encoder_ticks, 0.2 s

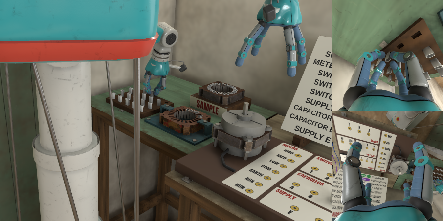R joints 82 22 -80 88 84 -82 -8, 419 -6 322, 0 0 -100, 0 100 0, 126, tips 0 -73 123, 72 0 123, 0 72 123, -72 0 123. L joints 8 25 16 64 9 -82 100, 330 574 43, -10 19 -98, 49 -84 -21, 20, tips 0 16 123, 17 0 123, 0 -17 123, -16 0 123. Torso joints 681. Base. Camera -24 -689 534, 28 87 -40, 96 -28 6
2981,2293,1141,3048,3004,1112,1960,126,0,-73,123,72,0,123,0,72,123,-72,0,123,2142,2330,2233,2779,2155,1118,3184,20,0,16,123,17,0,123,0,-17,123,-16,0,123,681,0,0,2048

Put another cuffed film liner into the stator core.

2981,2293,1141,3048,3004,1112,1960,126,0,-73,123,72,0,123,0,72,123,-72,0,123,2145,2328,2232,2764,2153,1132,3184,11,0,11,123,12,0,123,0,-12,123,-11,0,123,681,0,0,2048
